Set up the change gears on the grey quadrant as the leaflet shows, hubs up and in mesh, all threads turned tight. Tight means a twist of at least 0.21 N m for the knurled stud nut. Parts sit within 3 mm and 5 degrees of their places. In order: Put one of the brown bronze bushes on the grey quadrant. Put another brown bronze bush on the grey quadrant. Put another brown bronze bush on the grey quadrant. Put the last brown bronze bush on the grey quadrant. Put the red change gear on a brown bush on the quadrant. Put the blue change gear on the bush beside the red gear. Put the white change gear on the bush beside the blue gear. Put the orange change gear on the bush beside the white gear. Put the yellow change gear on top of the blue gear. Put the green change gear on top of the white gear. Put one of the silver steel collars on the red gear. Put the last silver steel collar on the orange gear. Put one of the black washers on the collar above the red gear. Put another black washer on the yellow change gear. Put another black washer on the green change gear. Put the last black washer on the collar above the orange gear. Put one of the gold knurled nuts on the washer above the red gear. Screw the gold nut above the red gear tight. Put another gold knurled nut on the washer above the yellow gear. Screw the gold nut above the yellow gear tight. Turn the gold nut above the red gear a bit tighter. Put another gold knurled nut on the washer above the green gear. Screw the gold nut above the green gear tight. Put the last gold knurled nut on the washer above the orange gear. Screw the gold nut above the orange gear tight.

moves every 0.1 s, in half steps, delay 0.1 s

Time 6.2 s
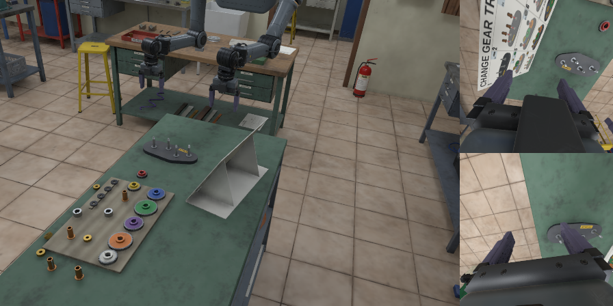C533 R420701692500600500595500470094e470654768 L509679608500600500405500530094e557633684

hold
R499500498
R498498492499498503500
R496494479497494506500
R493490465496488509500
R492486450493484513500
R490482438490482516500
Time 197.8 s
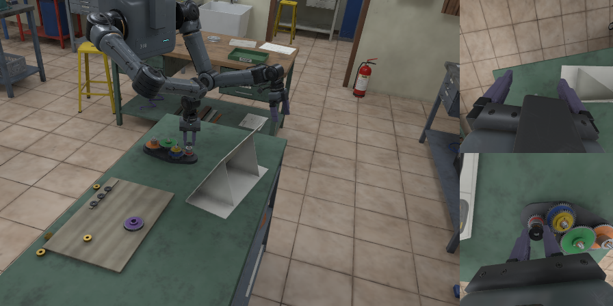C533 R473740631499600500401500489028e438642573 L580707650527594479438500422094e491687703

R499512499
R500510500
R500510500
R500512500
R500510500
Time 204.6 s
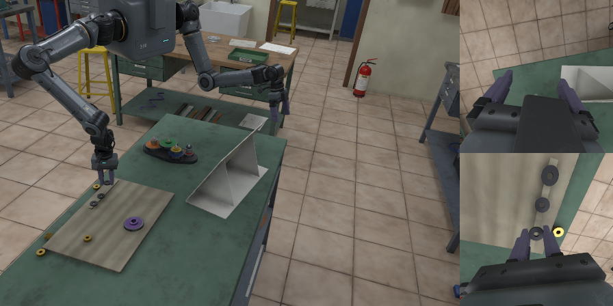C533 R395746559500600500401500489029e343622555 L580707650527594479438500422094e491687702

R570468578
R585490591
R585498594e611530462
R582500594e629532470
R583500593
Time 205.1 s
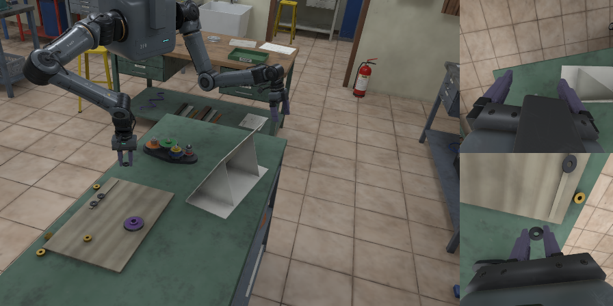C533 R413736579500600500401500489029e358626550 L580707650527594479438500422094e491687703

R585500594
R585500594
R583500593e644534524
R580500593e641530537
R577500588e624528547
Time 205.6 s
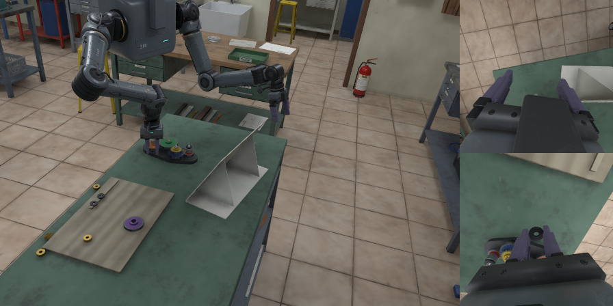C533 R436736605500600500401500489029e397637550 L580707650527594479438500422094e491687703

R570500578e606520549
R556498563e593498546
R542498546e572490537
R530500532e545496527
R521500524e528500520
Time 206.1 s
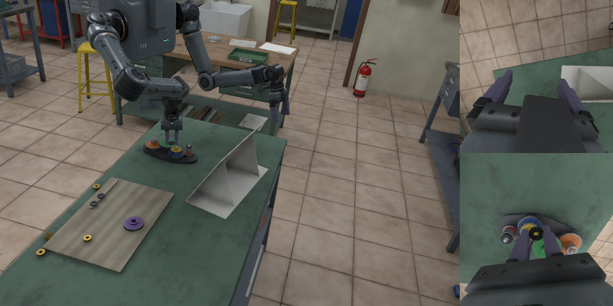C533 R454736624500600499401500489029e426639563 L580707650527594479438500422094e491687703

R515500516
R509500511
R503500505
R501500501
hold
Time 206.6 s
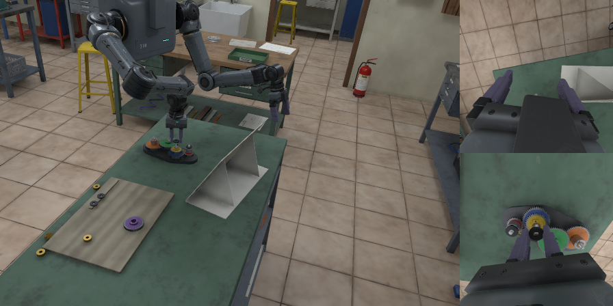C533 R457736629500600500401500489029e431640566 L580707650527594479438500422094e491687703

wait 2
R500502500
R500506500
R500508500
R500510500
R500512500
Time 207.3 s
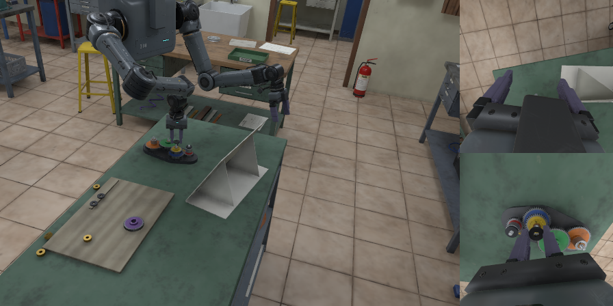C533 R458737629500600500401500489029e430641567 L580707650527594479438500422094e491687703

R499512501
R500510500501500499500
R500510500
R500510500
R500510500
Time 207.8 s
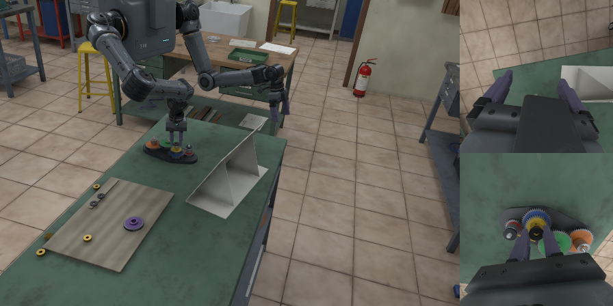C533 R458740629500600500401500489029e430642567 L580707650527594479438500422094e491687703

R500512500
R500512500
R500510500
R500510500
R500508500
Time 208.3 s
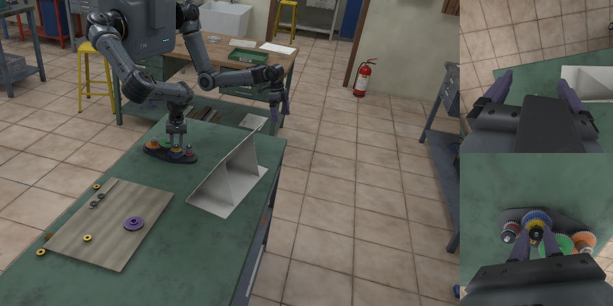C533 R458744629500600500401500489029e429644567 L580707650527594479438500422094e491687703

hold
hold
R500500500
hold
hold
hold
R500500500500500500512
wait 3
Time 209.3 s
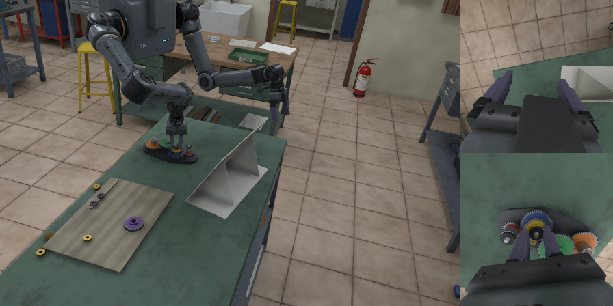C533 R458744629500600500401500489029e429645567 L580707650527594479438500422094e491687703

R500496500
R497478497
R491460489
R472458462
R448464435
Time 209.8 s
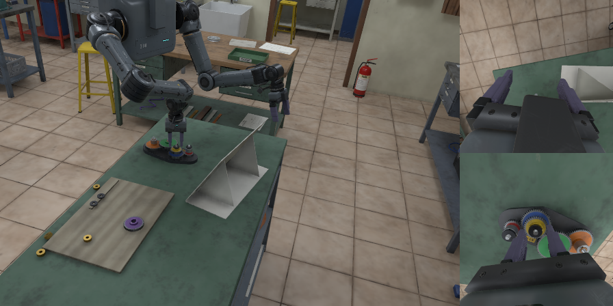C533 R457740628501600500401501489041e428642566 L580707650527594479438500422094e491687703

R431480415
R425494407
R421500405e375464450
R421502405
R422500404
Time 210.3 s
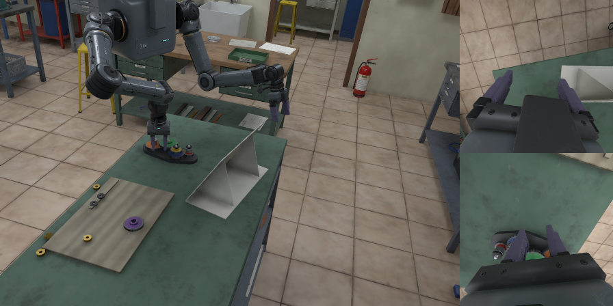C533 R439735605501600500401501489041e401633550 L580707650527594479438500422094e491687703

R421500405
R422500404
R424500402
R422500404
R422502404
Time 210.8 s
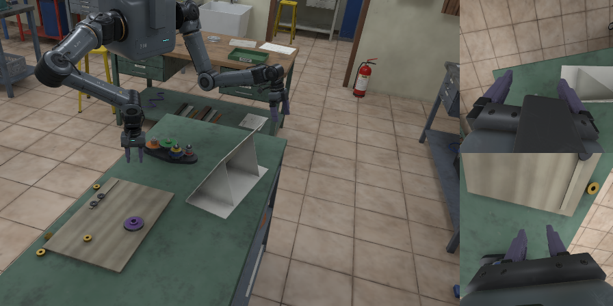C533 R417735578501600500401501489041e362624549 L580707650527594479438500422094e491687703

R422502404
R424502405
R431512415
R442526430
R464540457
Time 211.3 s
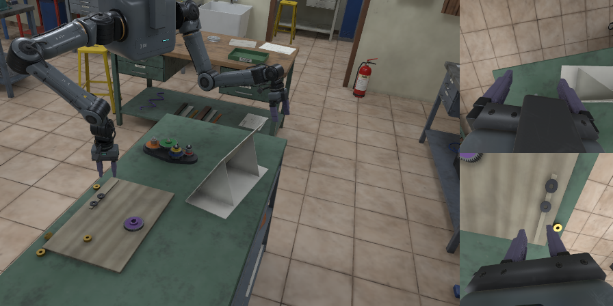C533 R396736552501600501401501489041e339619557 L580707650527594479438500422094e491687703

R485546481
R497542495499500501500
R500532500
R500522500
R500514500
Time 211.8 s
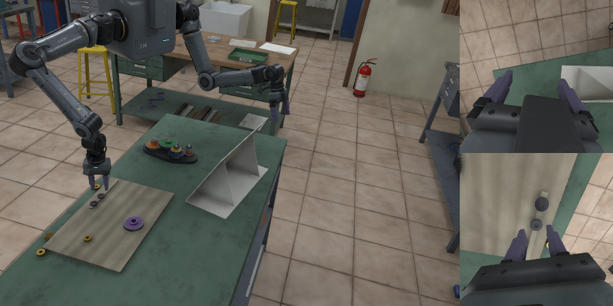C533 R391747546500600500401500489041e342621556 L580707650527594479438500422094e491687703

R501506501
R500502500
hold
hold
R500520500
R500538500
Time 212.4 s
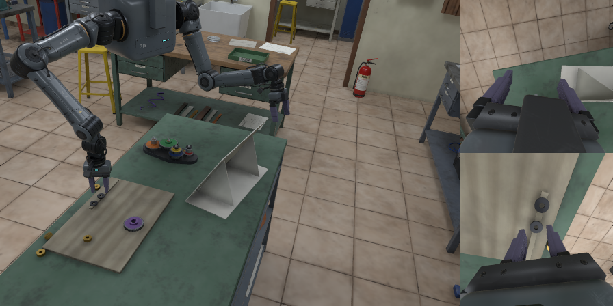C533 R391749546500600500401500489041e343622555 L580707650527594479438500422094e491687703

R501534501
R500522500500500500460
R500512500
hold
hold
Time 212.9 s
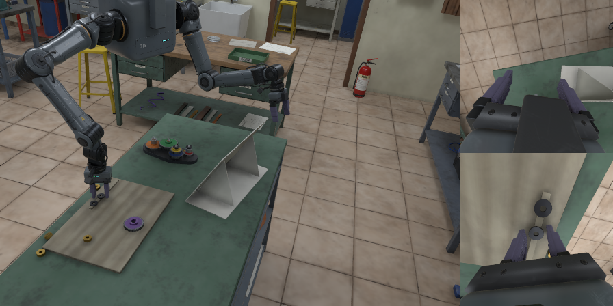C533 R391756546500600500401500489041e348626554 L580707650527594479438500422094e491687703

hold
hold
hold
hold
R500474500
R501446501
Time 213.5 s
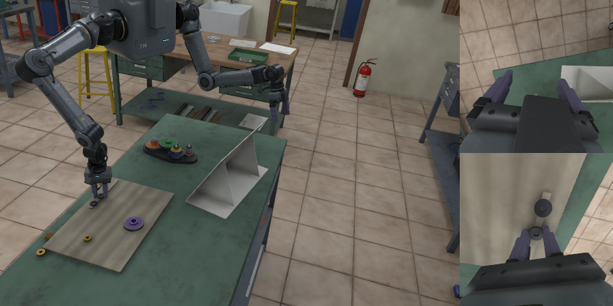C533 R391755546500600500401500489029e348626554 L580707650527594479438500422094e491687703

R505420507
R513410525
R533436559
R554470593
R567492611e552514472
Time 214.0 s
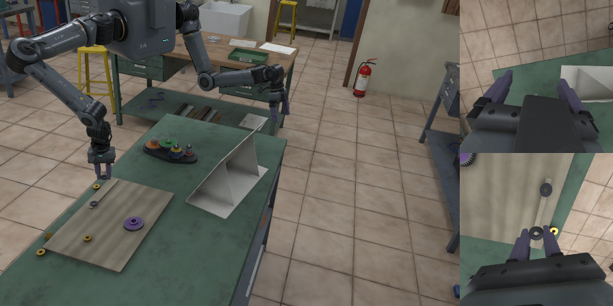C533 R396737555500600500401500489029e338619558 L580707650527594479438500422094e491687703

R566498612e573520466
R563498610e589526467
R562500611
R564500611
R566502612
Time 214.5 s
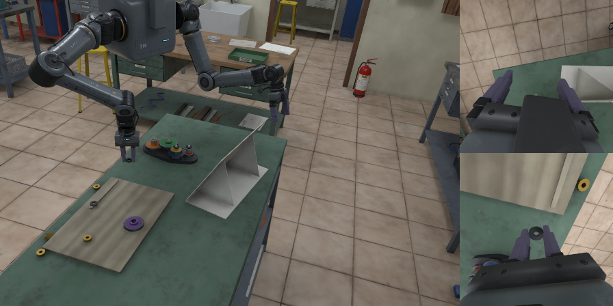C533 R414736587500600500401500489029e360626549 L580707650527594479438500422094e491687703

R564502611e649550501
R563500613e658548518
R564498611e658546536
R563500610e650544554
R560500604e645528565
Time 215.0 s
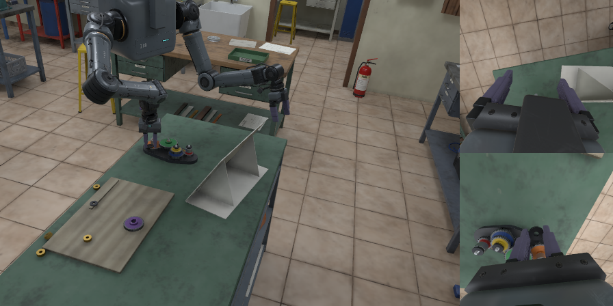C533 R432736618500600500401500489029e401639552 L580707650527594479438500422094e491687703

R555500595e636506570
R544500577e614486564
R533500559e581484553
R524498543e547496537
R516498530e527504527
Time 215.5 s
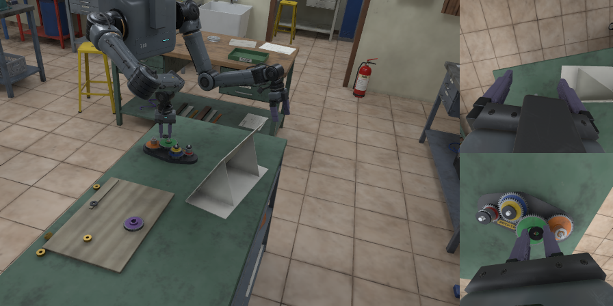C533 R444736639500600500401500489029e434641570 L580707650527594479438500422094e491687703

R511500521e516504515
R508500512
R503500505
hold
R500500500
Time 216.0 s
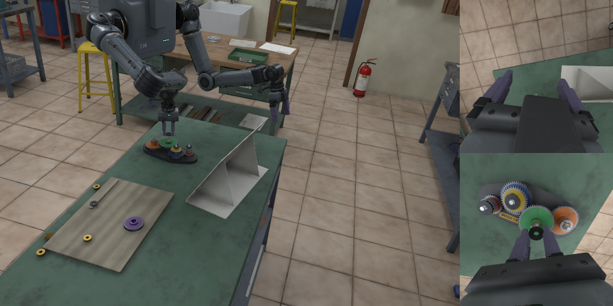C533 R447736643500600500401500489029e439642575 L580707650527594479438500422094e491687703

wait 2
R500502500
R500506497
R500510497
R500510500
R500510500500500497500
R500512500
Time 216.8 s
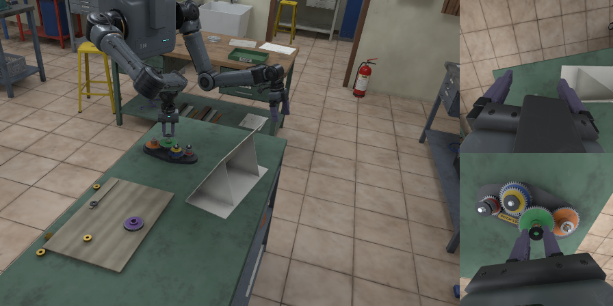C533 R447738643500600500401500489029e438643575 L580707650527594479438500422094e491687703

R500512500500500500500
R500510500
R500510500
R500512500
R500512500
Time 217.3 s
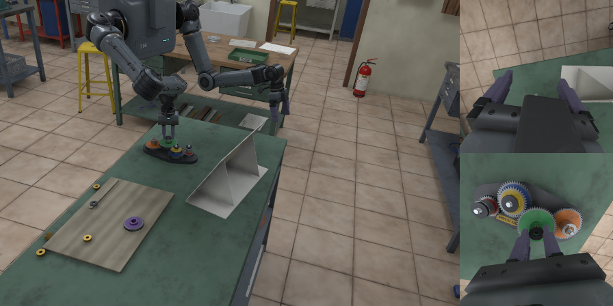C533 R447741643500600500401500489029e437645575 L580707650527594479438500422094e491687703

R500510500
R500510500
R500510500
R500508500
R500504500
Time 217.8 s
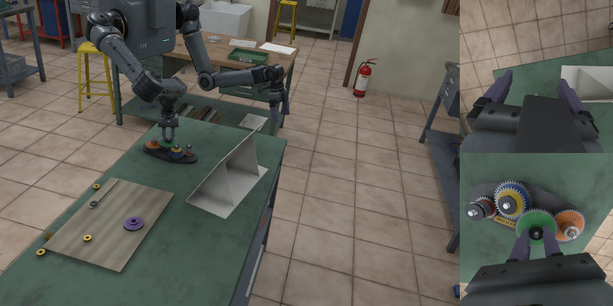C533 R447744643500600500401500489029e437647575 L580707650527594479438500422094e491687703

hold
hold
R500500500
hold
hold
hold
R500500500500500500512
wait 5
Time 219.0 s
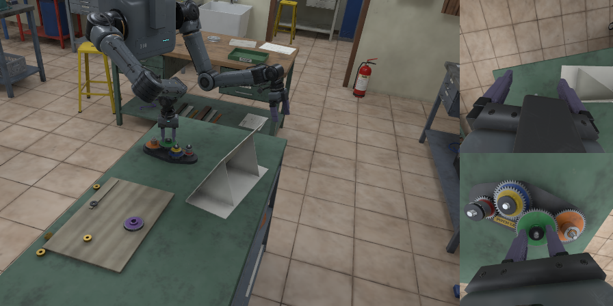C533 R447744643500600500401500489041e437647575 L580707650527594479438500422094e491687703

R500494500
R498474496
R492458482
R473458449
R454468419
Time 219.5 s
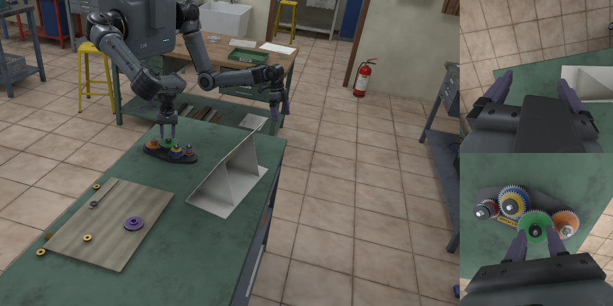C533 R445738640501600500401501489041e436644573 L580707650527594479438500422094e491687703

R443484398
R440496390e375460418
R438500389e360456429
R438500389e348456445
R438502389e338462463
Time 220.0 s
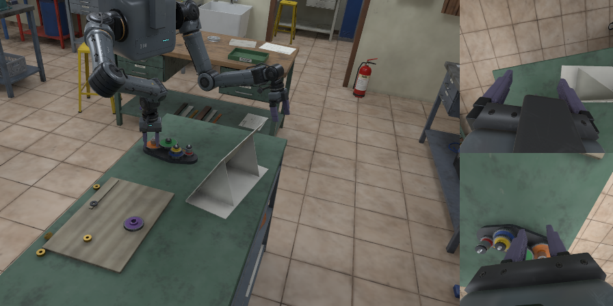C533 R429735611500600500401500489041e407633552 L580707650527594479438500422094e491687703

R440502390e328474483
R438500389
R438500389
R440500387
R438500389
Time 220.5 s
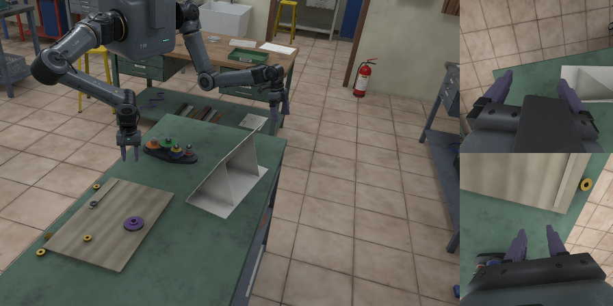C533 R413735580500600500401501489041e362623548 L580707650527594479438500422094e491687703

R438500389
R441500389
R440500390
R440502393
R445512403
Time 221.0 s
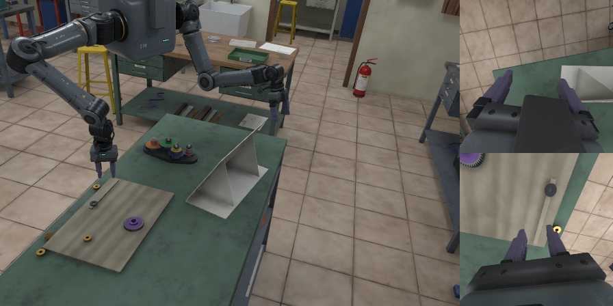C533 R396735549501600500401501489041e339618557 L580707650527594479438500422094e491687703

R457526419
R475542450
R489548479
R498542496
R500532500
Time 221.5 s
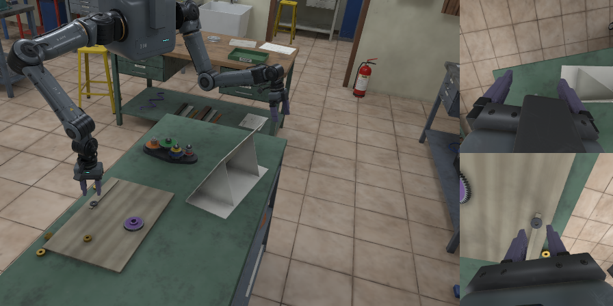C533 R387744534501600501401501489041e341620556 L580707650527594479438500422094e491687703

R500522500
R500514500
hold
hold
R500518500
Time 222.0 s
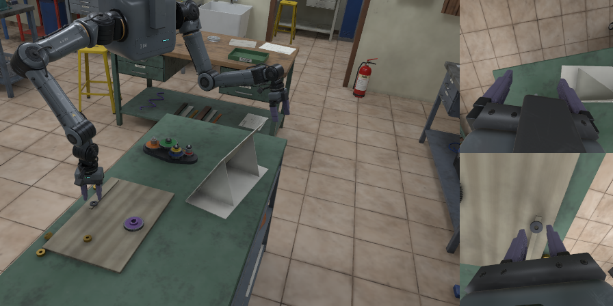C533 R387749534501600500401501489041e344622555 L580707650527594479438500422094e491687703

R500536500
R501536501
R501524501500500500460
R500512500
hold
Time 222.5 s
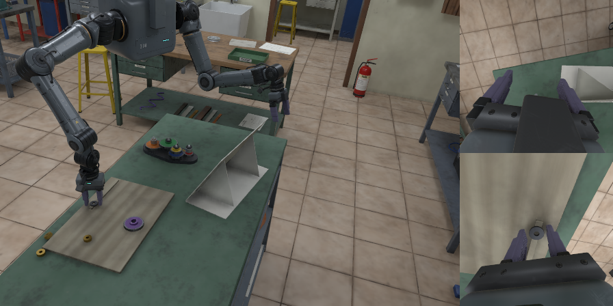C533 R387756534500600500401500489041e348625553 L580707650527594479438500422094e491687703

hold
hold
hold
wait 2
R500476500
R500450500
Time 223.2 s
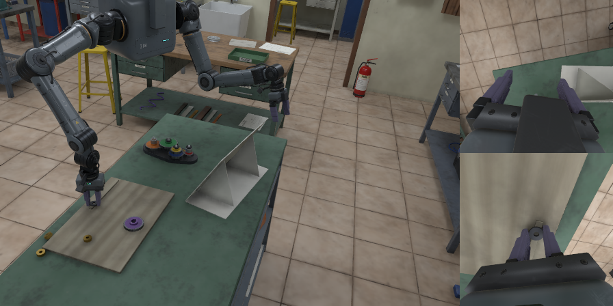C533 R387756534500600500401500489029e348625553 L580707650527594479438500422094e491687703

R503424505
R512410519
R533432553
R555466586
R567490602
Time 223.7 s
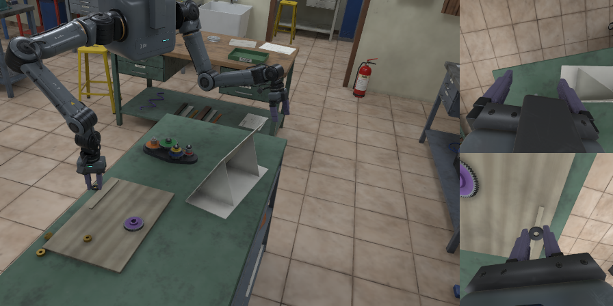C533 R391737540501600500401501489029e338619558 L580707650527594479438500422094e491687703

R567498605
R561500606
R560500607
R556502612e581524473
R548500615
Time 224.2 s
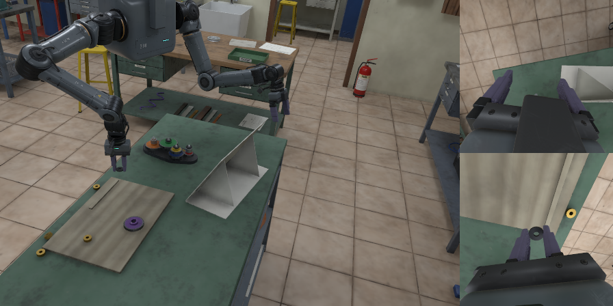C533 R408736569500600500401500489029e350623552 L580707650527594479438500422094e491687703

R542498615
R536500618
R535502620
R534500618e635554511
R528500619e646556528
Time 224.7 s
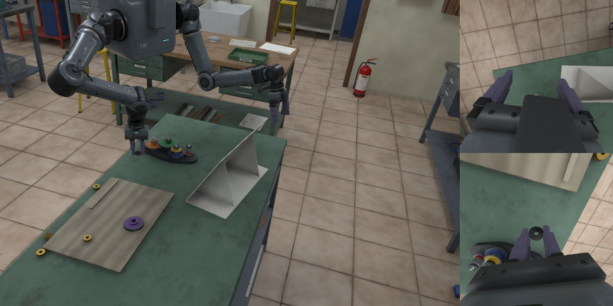C533 R420736601501600500401501489029e378634548 L580707650527594479438500422094e491687703

R525500619e649558547
R523500612e649544561
R520500601e651518571
R514500577e629496569
R509500559e597488560
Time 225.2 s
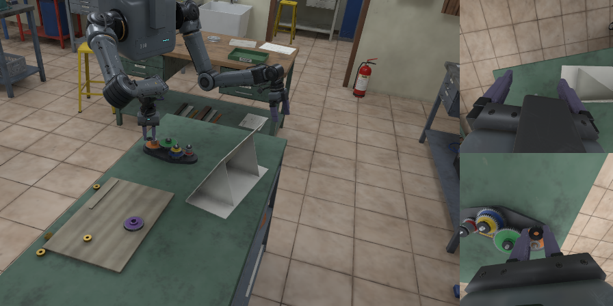C533 R427736633501600500401501489028e419646562 L580707650527594479438500422094e491687703

R505500542e569488548
R505498531e544494534
R504498522
R502500515
hold
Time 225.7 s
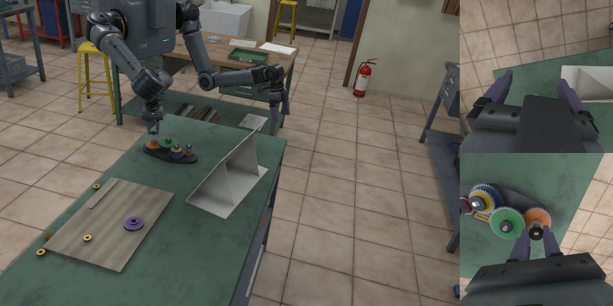C533 R429736644500600500401500489028e437645574 L580707650527594479438500422094e491687703

hold
hold
R500502500
R500504500
R499506499
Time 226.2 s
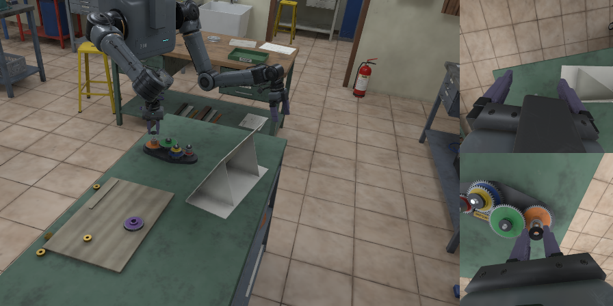C533 R429736645500600500401500489028e437645575 L580707650527594479438500422094e491687703

R499510499
R500512500
R500510500
R500510500
R500512500
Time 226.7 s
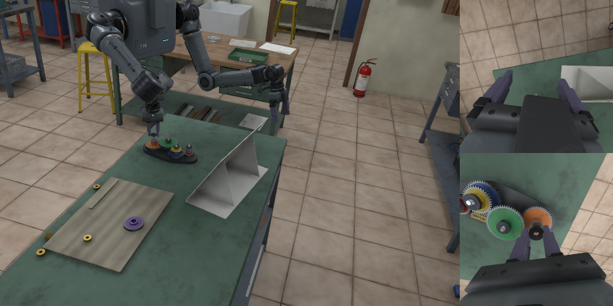C533 R429739645500600500401500489028e436647575 L580707650527594479438500422094e491687703

R500512500
R500510500
R500510500
R500510500
R500512500
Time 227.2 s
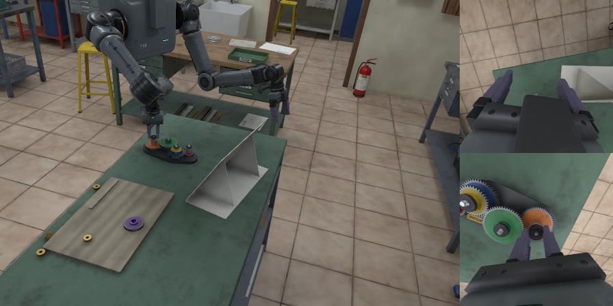C533 R429742645500600500401500489028e435649575 L580707650527594479438500422094e491687703

R500512500
R500510500
hold
hold
R500500500
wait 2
